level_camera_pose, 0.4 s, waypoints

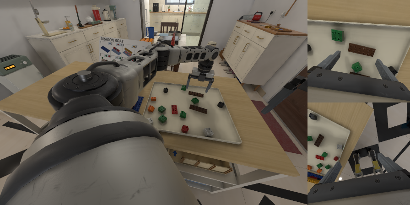R 306 185 113, 0 100 0, 47 0 -88, 110. L 269 386 520, -1 100 -1, 94 1 -35, 106. Base. Head 62 44. Camera 448, 0 70 71, 100 0 0
R577546278500600500547500412110 L567596380499600499594501465106 B500500500 E500500

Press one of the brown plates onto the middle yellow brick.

R576546278 L570600381500600500593500464106 E499500
